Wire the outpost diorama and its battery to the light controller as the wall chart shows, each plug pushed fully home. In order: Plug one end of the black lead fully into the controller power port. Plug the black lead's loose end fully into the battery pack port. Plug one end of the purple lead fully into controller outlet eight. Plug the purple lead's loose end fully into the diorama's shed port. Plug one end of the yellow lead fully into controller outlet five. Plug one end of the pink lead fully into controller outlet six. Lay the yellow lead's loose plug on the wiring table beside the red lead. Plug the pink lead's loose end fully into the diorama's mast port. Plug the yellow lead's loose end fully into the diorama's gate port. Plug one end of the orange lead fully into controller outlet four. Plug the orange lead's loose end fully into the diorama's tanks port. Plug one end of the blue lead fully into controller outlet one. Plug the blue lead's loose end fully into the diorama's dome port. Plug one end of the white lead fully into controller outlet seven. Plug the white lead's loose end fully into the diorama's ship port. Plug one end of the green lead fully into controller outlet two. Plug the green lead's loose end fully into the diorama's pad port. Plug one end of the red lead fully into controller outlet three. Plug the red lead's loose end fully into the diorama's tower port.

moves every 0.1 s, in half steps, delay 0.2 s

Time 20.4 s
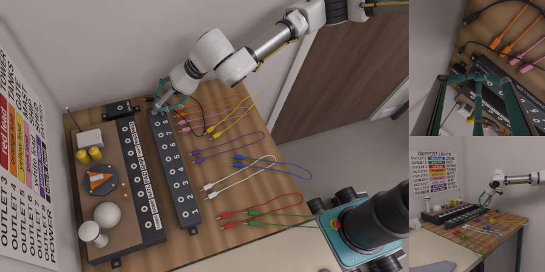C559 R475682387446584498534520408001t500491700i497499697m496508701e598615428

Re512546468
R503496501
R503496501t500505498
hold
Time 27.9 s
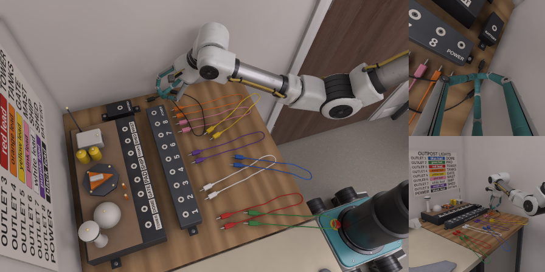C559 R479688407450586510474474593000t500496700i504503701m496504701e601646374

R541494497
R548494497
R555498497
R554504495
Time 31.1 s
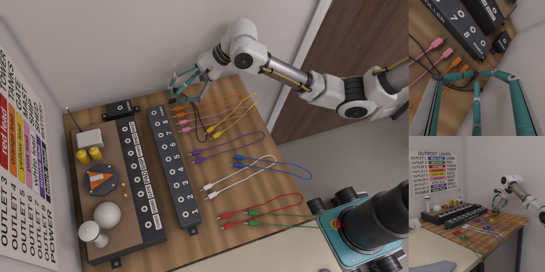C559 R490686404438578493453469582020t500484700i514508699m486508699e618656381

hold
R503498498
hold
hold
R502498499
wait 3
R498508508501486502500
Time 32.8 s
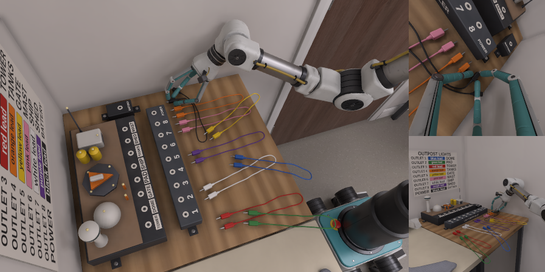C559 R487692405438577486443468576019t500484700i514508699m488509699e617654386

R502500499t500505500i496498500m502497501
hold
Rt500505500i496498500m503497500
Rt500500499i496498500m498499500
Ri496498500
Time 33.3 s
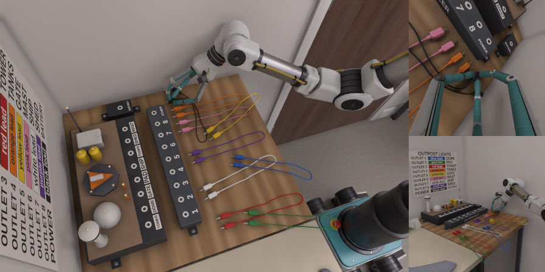C559 R487692405438577486443468576013t500487700i511507699m490508700e617654386

Rt500499500i496498500
Ri496497500
Rt500503499i497498498m503496498
Rt500507497i492495496m508494497
hold
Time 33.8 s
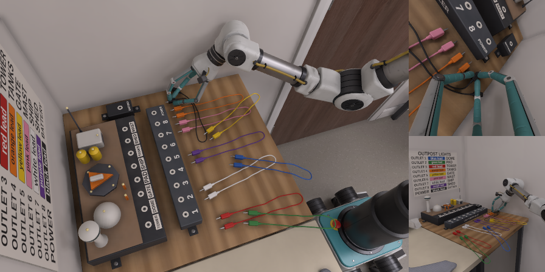C559 R487692405438577486443468576010t500486700i507504700m489507699e617654386

R503494498i491495497m509494497
R503486498t500506498i491495497m508493497
R502474499
R502460499t500505499i496498499m507493497
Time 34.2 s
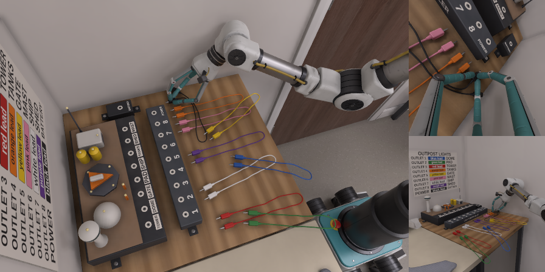C559 R487692405438577486443468576006t500488699i505503698m491507699e617654386

R502454499t500504499i501500500m505494497
R502458499
R502470499
R502482499i499500500m504493498
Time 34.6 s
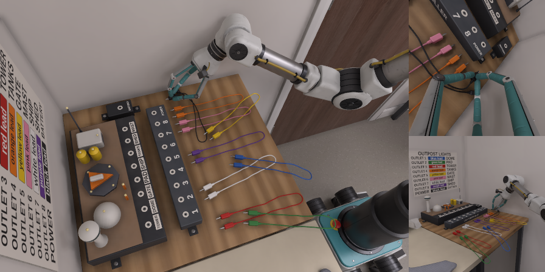C559 R487686405438577486443468576005t500487699i503502698m492507699e616654387

hold
hold
hold
R503476498t500506498m506492497
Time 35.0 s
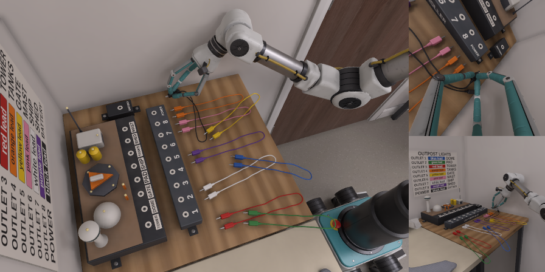C559 R487683405438577486443468576005t500487699i503502698m491506699e615653387

R503454493503496501500i499499500
R499418488513488501500m507491497
R498394482527476504500t500507498
R493390476547458505500i499500500
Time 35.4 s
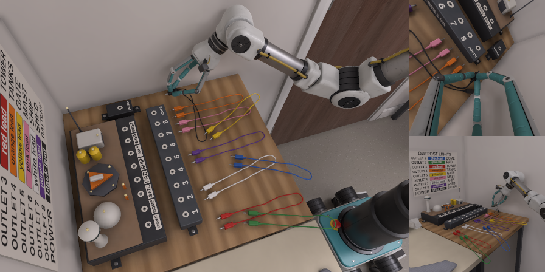C559 R487680405438577486443468575005t500488699i503502698m491506699e615653387

R489402469565440507500m506491496
R485436467578426506500
R484470465586418503500
R481490464588416499500t500508497i498499499m508490495
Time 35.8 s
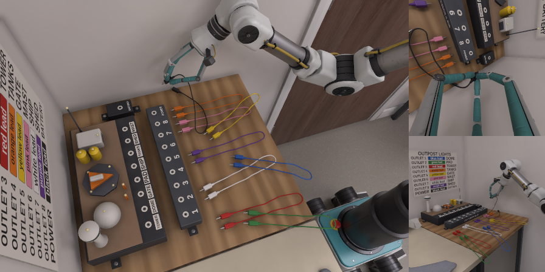C559 R485662402438578492429450549005t500488699i503502698m491506699e610648395

R481496464587416497500t500509497i497498499m509489495
R481496464588416495500t500510496i496498498m510488494
R483498463587416490500m510488495
R483498463587416486500i497498499
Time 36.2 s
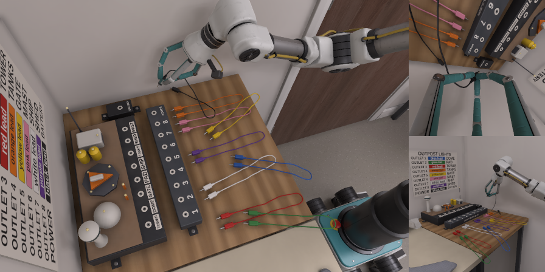C559 R481659396439579506423444469004t500488699i503502698m491506698e607640408

R483498463587416483500t500509497
R484498465583420481500
R485500467578426480500
R488514472562440481500i492496496m511493495
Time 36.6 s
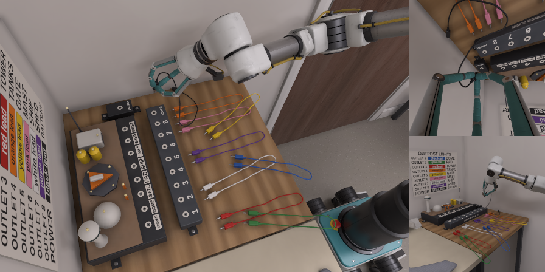C559 R478659390440578518452484414004t500488698i503501698m491506699e600630416

R491536479545458485500
R497564488523476492500t500507498i494497497m509494496
R501584494511488498500t500506499i497498499m507494498
R503580498
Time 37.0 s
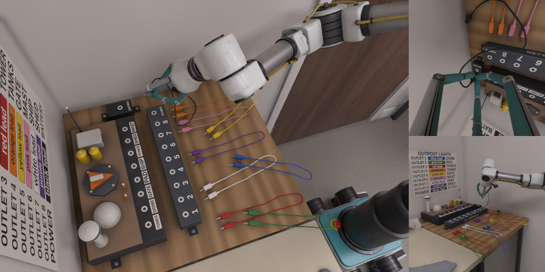C559 R475662386441577526483520403003t500488698i502501697m492506698e594623415

R503562498m507494497
R503532498t500507498i495497499m508493497
R503514498
hold
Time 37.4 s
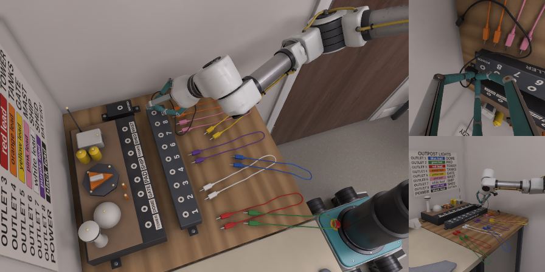C559 R475677386441576527488525404004t500488699i502501697m492507699e596627414

hold
hold
R501496502492500488500
R499496503486500478500
R499496503485500481500
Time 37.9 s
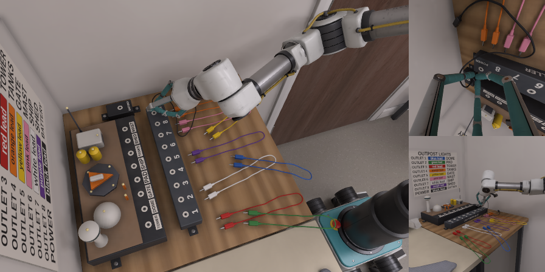C559 R475678386441576527488524404004t500488699i502501698m492507699e596627414

R502500499
R504504499498498497500
R503504498
R503504498
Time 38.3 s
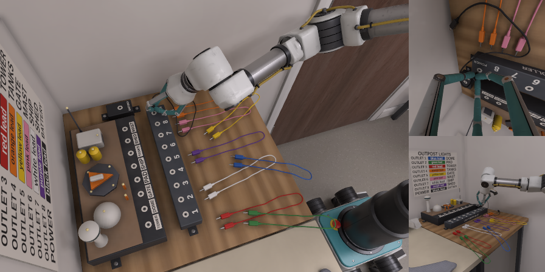C559 R475679386449583520491518402004t500488699i502501698m492507699e594625413

R503504498
hold
hold
hold
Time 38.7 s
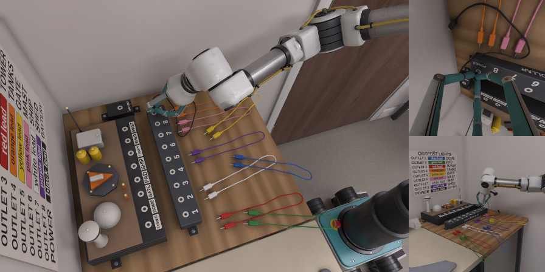C559 R475680386449584520491518402003t500488699i502501698m492507699e594625413

R503500501500496500500t500509497i494497497m510492496
R503502501500492500500t500510497i492496496m512491495
R504502502500486500500t500512496i491495495m514490494
R504502502500484500500t500513496i489494495m515489493
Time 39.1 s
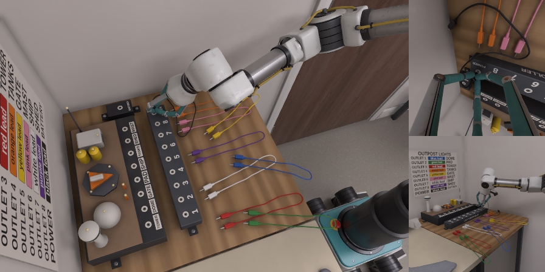C559 R475680386449584520491518402003t500488699i501501698m492507699e594626413

R502500503500486500500
hold
hold
R502500499
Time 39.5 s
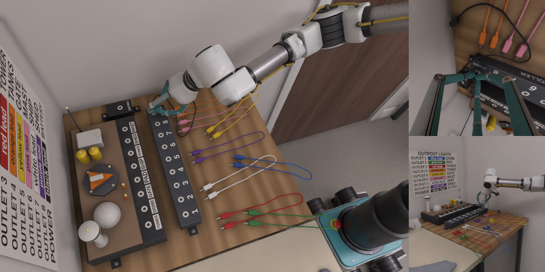C559 R476681386447584516500518402002t500489699i501501697m492507699e595625416

hold
hold
R502502499500496500500
R503502501500492500500
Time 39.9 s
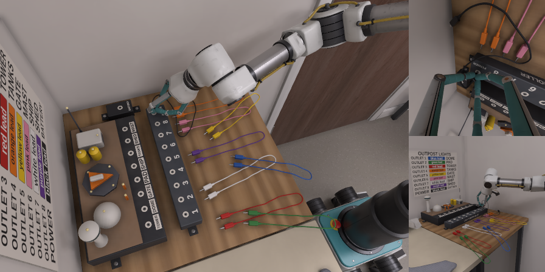C559 R476680386447584515502518402002t500489699i501501697m492507699e596624417

R502504503500482500500
R503506505499474498500
R503506508499468498500
R503504508500468500500
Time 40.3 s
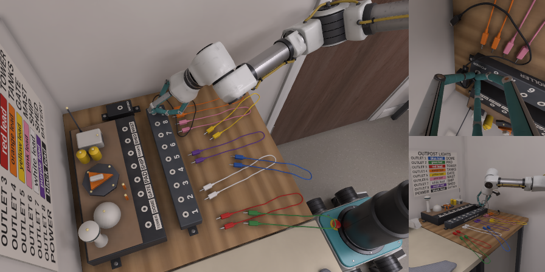C559 R476681386446583512506519402002t500489699i500501697m492507699e596624418

R502504506500468500500
R502504506500472500500
R501504504500480500500
hold
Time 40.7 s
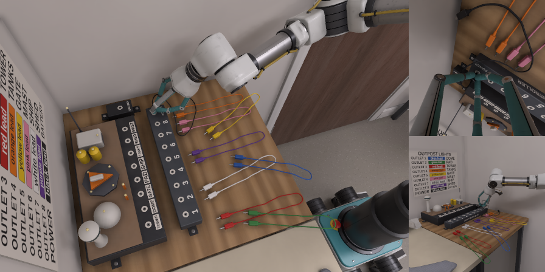C559 R476681387445584502525519405002t500489699i500500697m492507699e599620424

hold
hold
R502502499t500512496i491494496
R502500499t500508497i496497498m511492495
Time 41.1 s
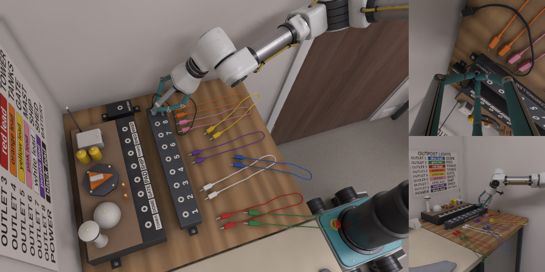C559 R476681387445583497533519407002t500489699i500500697m492507699e599619427

Rt500501499i506503501m502497498
R500498500t500496500i512507502m496500500
R499492498506500498500t500496501i513507503m495501500
R496482498512500499500t500496501i509505502m495501501
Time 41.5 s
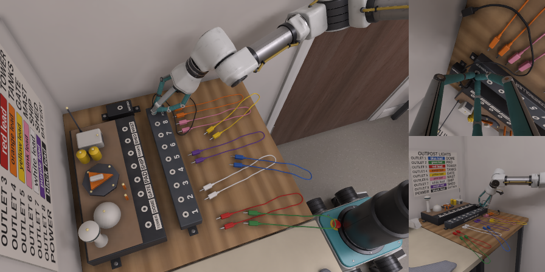C559 R476681387445584497533519407003t500488699i501501697m492507699e599619427

R495474496514500500500t500498501
R497474495514498500500t500499500i501500500m499500500
R498480497t500501500
hold
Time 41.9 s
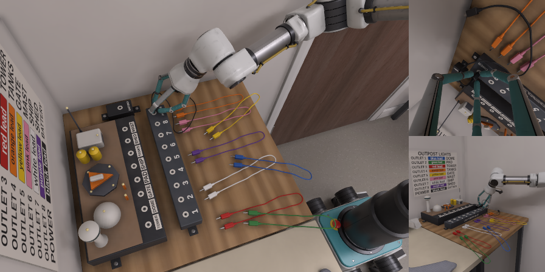C559 R475680387446584501533523409019t500484700i514508700m486508700e598618425

hold
Rt500503500i497499500m502499500
Rt500505500i495498500m504498500
Rt500505500
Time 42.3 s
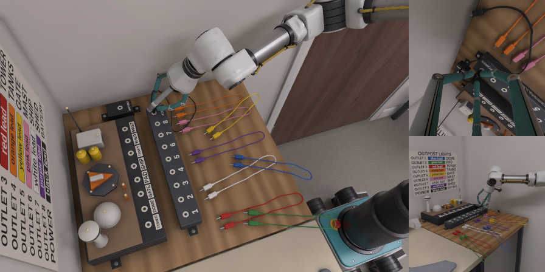C559 R474678387446584504534527410018t500485700i514508700m486508699e596618424

Rt500505500i496497500m504498500
Rt500505500i496497500m504498500
Rt500500499i496497500m504498500
R503498498t500499500i499500500m500499500
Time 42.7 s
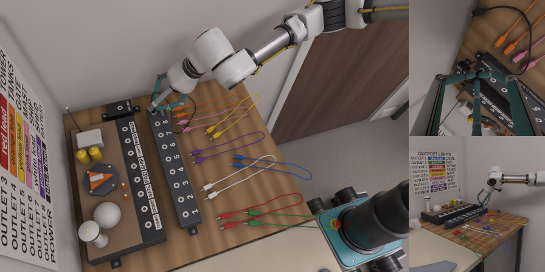C559 R474677387446584504534527410008t500490700i509505700m490506699e596618424

Rt500507498i493496497m507496497
Rt500510498i490495496m510495496
R503502498i491495496
R504510499
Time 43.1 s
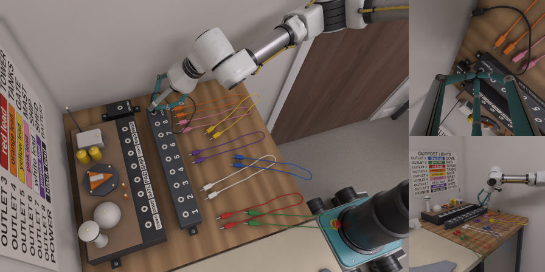C559 R474677387446584504534527410005t500491700i507504700m491505700e596618424

R506516498t500507498m508495497
R509520499
R511524498
R512526499
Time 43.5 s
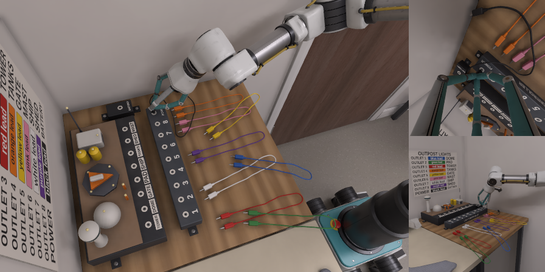C559 R474677387445583504534527410000t500494699i503502698m493504699e597618424

R511528498
R509528499
R506524498501500497500
hold
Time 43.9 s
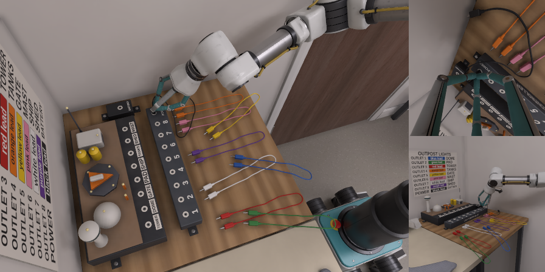C559 R476679387444583505534527410000t500493700i503502698m493504699e598619425

hold
R504512499t500508497m508496497
R502500499t500504498i498499499m505498498
R509488499t500496500i506503501m498502500
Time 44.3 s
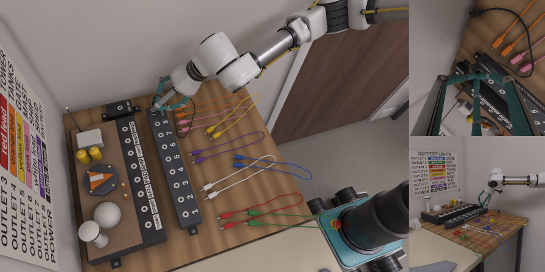C559 R476679387444583505533528410000t500493700i503502698m493503699e598619425

R519472497501504497500t500491500i510506501m494505501
R534446494500518500500t500490500i510505501m493505501
R543424493500532500500t500494500
R544412490500548500500
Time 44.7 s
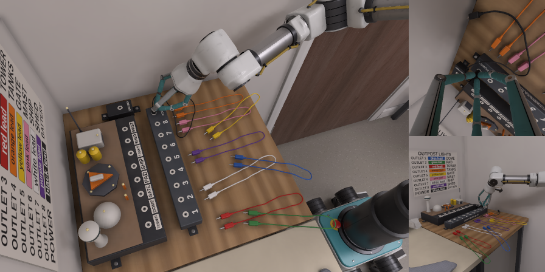C559 R477677387446584506532527409012t500487699i510506699m490506699e598618426

R537412490498556501500
R524434493492562503500
R513460501486562507500
R508482512479566512500
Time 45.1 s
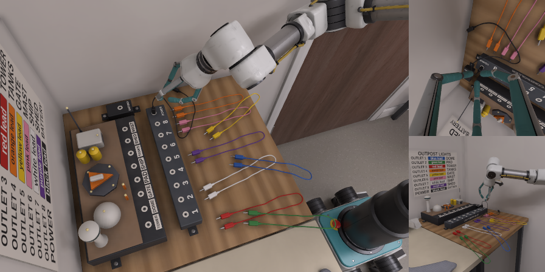C559 R484662386449583520505526404020t500483699i514508699m486508700e596617424

R506492520471572517500
R508496523462580523500
R508498526458586528500
R510498529455586530500
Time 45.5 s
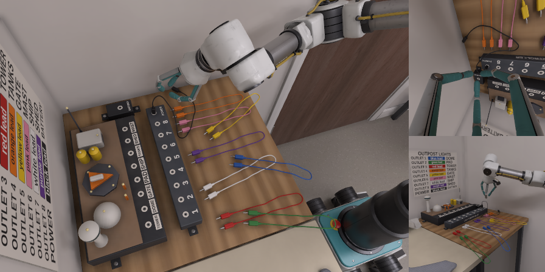C559 R486659389453583528462510408020t500483699i514508699m486508700e594622418

R510498529456584532500
R511498531454580533500
R511498531454578533500
R511498531454576533500
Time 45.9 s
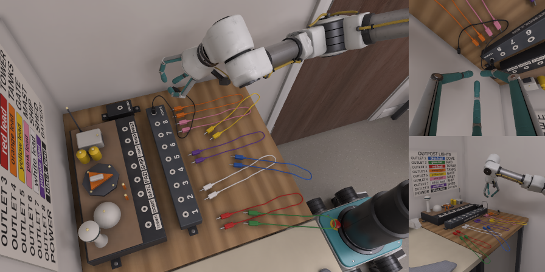C559 R487659394453583529426481436020t500483699i514508699m486508700e597629413

R511498531453574531500
R510496529452574532500
R511496531452574532500
R510498529452574532500
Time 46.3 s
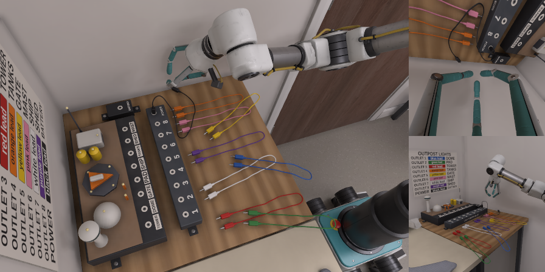C559 R488659401450582528414450493020t500483699i514508699m486508700e602637407

R513498530451574530500
R512498528449576532500
R512498528449580532500
R511498527449582532500
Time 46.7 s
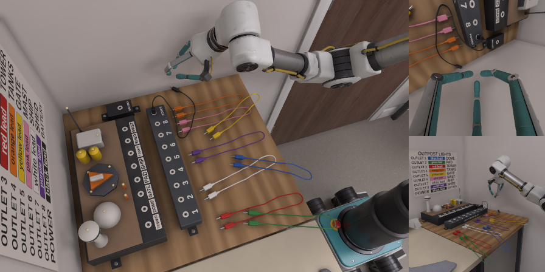C559 R490659406447581526434441547020t500483699i514508699m486508700e607645398

R509502525452582529500
R507518522457574526500e503514436
R507538517467562522500
R506566513477544516500
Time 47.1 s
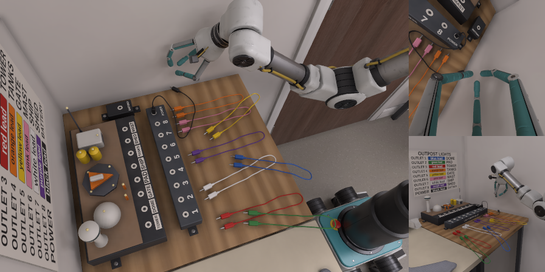C559 R491660411445579528479455587020t500483699i514508699m486508700e608650384

R506588508486528512500
R505600504493516507500
R504600502
R503576501
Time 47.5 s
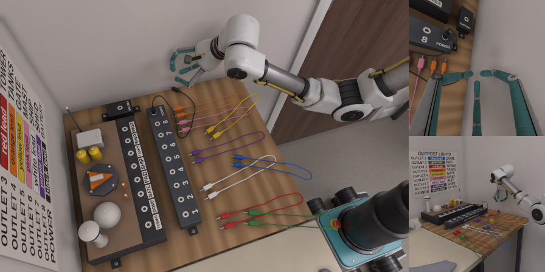C559 R491672414445578530507468595020t500483699i514508699m486508700e611653376

R503552501e516506509
R502524499
hold
hold
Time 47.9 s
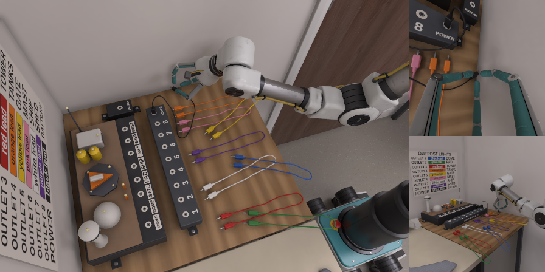C559 R491685414445578531509469595020t500483699i514508699m486508700e616656374

hold
R502506503
R499516510500502500500
R495524511
R489522509
